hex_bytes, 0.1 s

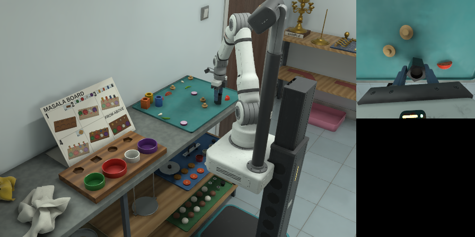R 241 988 1875, 0 100 0, 55 0 84, 44. Base. Camera 1043, 0 52 86, 100 -1 0

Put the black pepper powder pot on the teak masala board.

8197A6770800800800AFB800800800
